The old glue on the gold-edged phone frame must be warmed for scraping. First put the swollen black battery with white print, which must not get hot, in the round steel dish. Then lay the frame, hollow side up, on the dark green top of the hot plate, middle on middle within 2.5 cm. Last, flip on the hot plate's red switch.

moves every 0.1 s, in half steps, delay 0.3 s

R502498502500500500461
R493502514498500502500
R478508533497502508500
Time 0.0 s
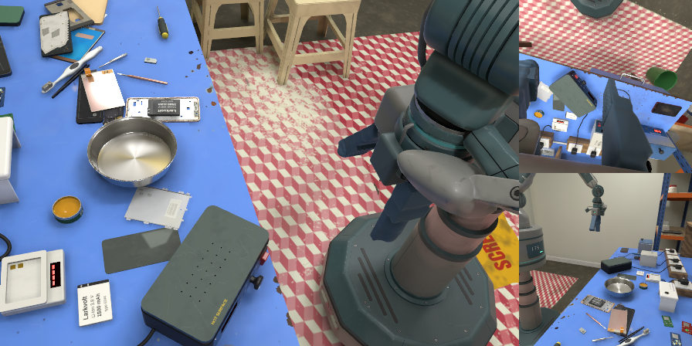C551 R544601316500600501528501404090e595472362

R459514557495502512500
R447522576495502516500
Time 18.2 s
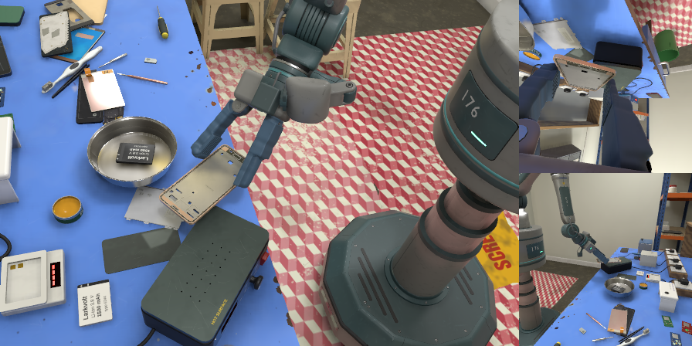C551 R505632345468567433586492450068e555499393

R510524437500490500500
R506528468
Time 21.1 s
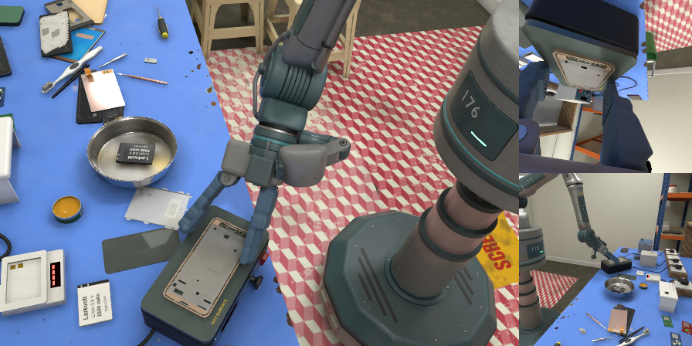C551 R508641325480568429593491465080e552508380

R529486508516518525500
R531492510518520525500
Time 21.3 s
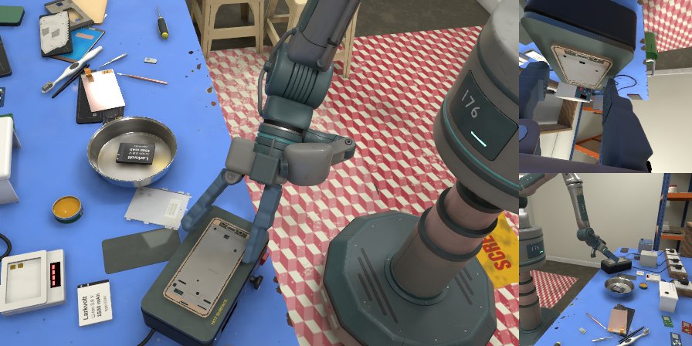C551 R509639325475568431592496462080e555504378

R529498512518520525500
R527508512518520525500
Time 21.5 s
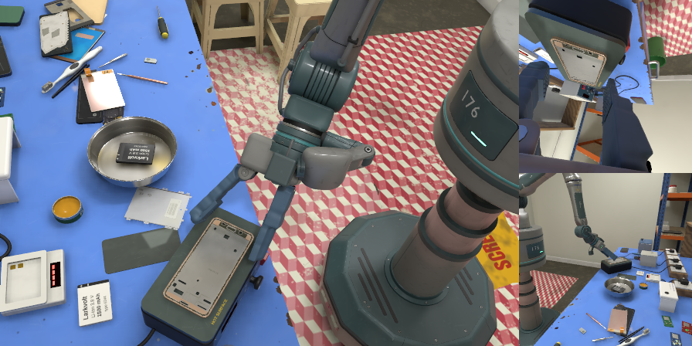C551 R511637325467569435591503458080e557502376

R523514513518520525500
R517520511516520525500
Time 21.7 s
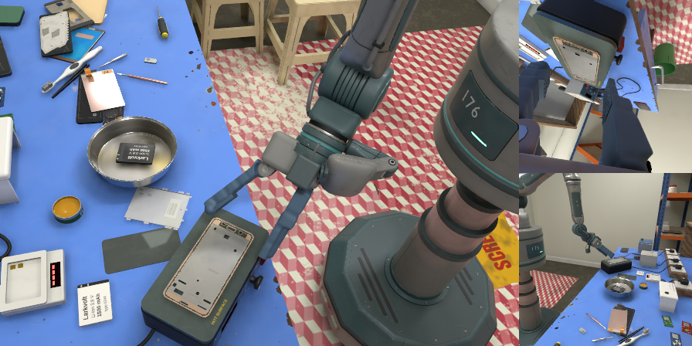C551 R515636326455569444586516451064e562499369

R509526509515520523500
R503534508511514515500
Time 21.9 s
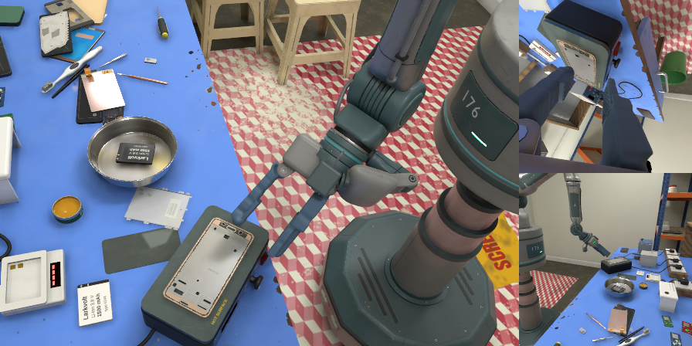C551 R518638327445568451580527446050e563501362

R500532504
R498520504
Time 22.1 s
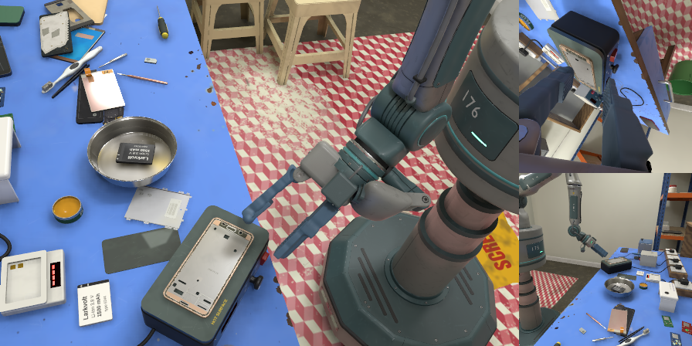C551 R520640328436565459574537443050e565505355

hold
R502498502
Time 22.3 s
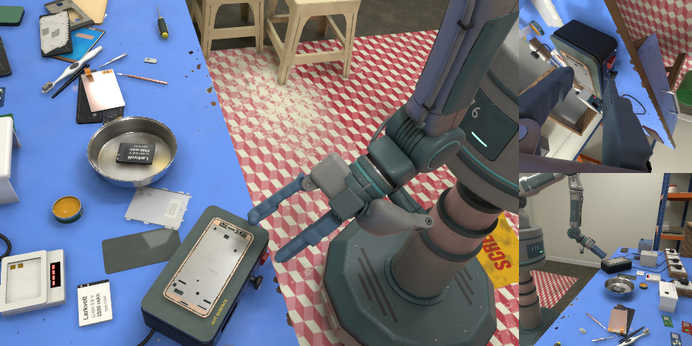C551 R520644328431563464569542441050e564510352

hold
hold
